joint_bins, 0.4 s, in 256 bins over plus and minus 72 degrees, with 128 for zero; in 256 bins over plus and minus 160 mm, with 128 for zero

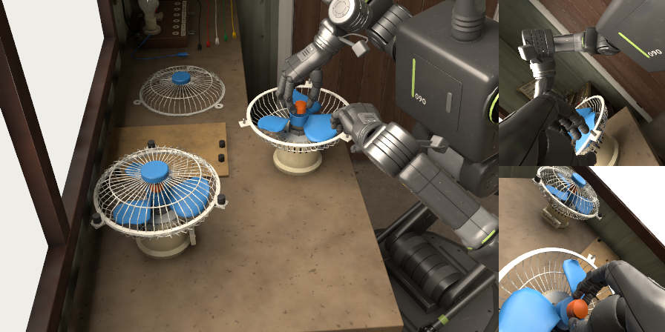R joints 152 37 -111 135 91 -81 105, 388 -123 981, 0 0 -100, 98 -21 0, 23, tips 15 27 124, 24 65 125, 6 65 125, -10 43 55, -22 42 50. L joints 77 44 -47 114 129 -68 -48, 365 40 987, -9 -50 -86, 35 79 -50, 25, tips 15 -27 125, 21 -67 125, 5 -66 126, -12 -68 121, -27 -69 109. Torso joints 172. Base. Camera 997 760 1698, -37 -67 -64, -87 48 -1

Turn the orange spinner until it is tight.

121 150 132 131 124 150 70 81 128 123 128 128 133 128 128 132 128 128 128 128 128 128 128 128 128 128 128 128 128 128 66 128 128 128 128 128 128 128 128 128 128 128 128 128 128 128 128 128 128 128
